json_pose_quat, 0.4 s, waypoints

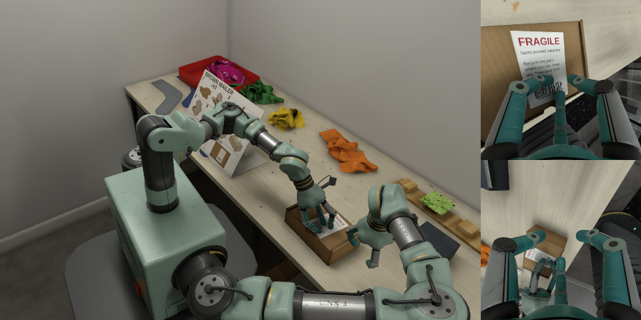R 522 -208 176, 20 11 -97, -97 13 -19, 55, tips 0 -36 146, 31 18 146, -31 18 146. L 535 -33 89, 23 -53 -82, 32 -75 58, 26, tips 0 21 147, 17 -12 147, -18 -11 147. Base. Camera -115 -545 984, 41 65 -63, 86 -51 3
{"right": {"position": [0.522, -0.208, 0.176], "rotation": [0.112, -0.660, 0.742, -0.028], "gripper": 0.055, "thumb": [0.000, -0.036, 0.146], "index": [0.031, 0.018, 0.146], "middle": [-0.031, 0.018, 0.146]}, "left": {"position": [0.535, -0.033, 0.089], "rotation": [0.296, 0.934, 0.191, 0.063], "gripper": 0.026, "thumb": [0.000, 0.021, 0.147], "index": [0.017, -0.012, 0.147], "middle": [-0.018, -0.011, 0.147]}, "base": [0.000, 0.000, 0.000]}

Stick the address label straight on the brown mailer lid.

{"right": {"position": [0.523, -0.208, 0.176], "gripper": 0.056, "thumb": [0.000, -0.035, 0.146], "index": [0.030, 0.018, 0.146]}, "left": {"position": [0.532, -0.020, 0.116], "rotation": [0.296, 0.934, 0.192, 0.060], "gripper": 0.065, "thumb": [0.000, 0.039, 0.147], "index": [0.040, -0.025, 0.146], "middle": [-0.034, -0.020, 0.147]}}
